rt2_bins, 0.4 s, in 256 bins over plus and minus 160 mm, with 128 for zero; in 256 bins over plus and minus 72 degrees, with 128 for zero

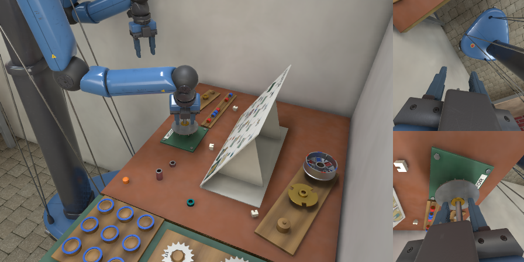R 435 -121 72, -5 39 -92, -99 -12 0, 40. L 251 180 175, 2 0 -100, -86 -50 -1, 49. Base. Camera 524 -982 704, -4 78 -62, 100 6 1

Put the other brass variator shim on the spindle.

0 128 128 131 128 128 128 147 128 128 128 128 128 128 123 128 128 128
